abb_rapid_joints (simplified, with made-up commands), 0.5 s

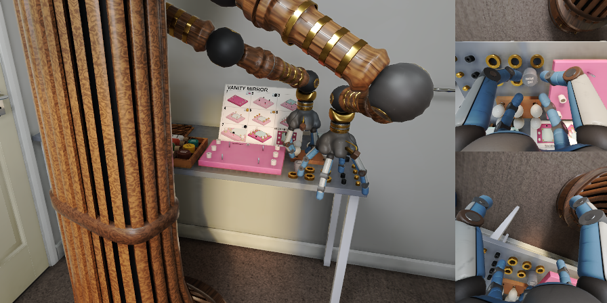R joints 98 66 -122 120 52 -77 -57, 410 -458 96, 0 0 -100, 0 100 0, 195, tips 0 -110 179, 109 0 179, 0 109 179, -109 0 179. L joints -78 68 101 62 -75 -71 -13, 578 -276 95, 0 0 -100, -91 42 0, 59, tips 0 39 179, 39 0 179, 0 -39 179, -39 0 179. Torso joints 500. Base. Camera -654 -730 653, 77 50 -40, 55 -84 2
T_ROB_R: MoveAbsJ [98.3,66.4,-122.4,119.9,52.4,-77.0,-56.9], v10, fine, tool0;
T_ROB_R: g_MoveTo 195.4;
T_ROB_R: Set_thumb [0.0,-109.6,178.9];
T_ROB_R: Set_index [109.4,0.0,179.0];
T_ROB_R: Set_middle [0.0,109.4,179.0];
T_ROB_R: Set_ring [-109.4,0.0,179.0];
T_ROB_L: MoveAbsJ [-78.3,68.1,100.6,62.1,-74.5,-70.6,-13.2], v10, fine, tool0;
T_ROB_L: g_MoveTo 58.5;
T_ROB_L: Set_thumb [0.0,38.9,178.8];
T_ROB_L: Set_index [39.2,-0.2,178.8];
T_ROB_L: Set_middle [0.3,-39.2,179.1];
T_ROB_L: Set_ring [-39.5,-0.2,179.2];
Set_torso [500.5];
Set_base [0.0,0.0,0.0];

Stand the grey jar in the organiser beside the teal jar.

T_ROB_R: MoveAbsJ [98.2,66.4,-122.4,119.9,52.4,-77.0,-56.9], v10, fine, tool0;
T_ROB_L: MoveAbsJ [-76.7,66.6,100.2,58.5,-74.1,-69.3,-11.7], v30, fine, tool0;
T_ROB_L: g_MoveTo 58.7;
T_ROB_L: Set_thumb [0.0,39.0,178.8];
T_ROB_L: Set_index [39.1,-0.2,178.7];
T_ROB_L: Set_middle [0.3,-38.5,179.4];
T_ROB_L: Set_ring [-39.6,-0.2,179.2];
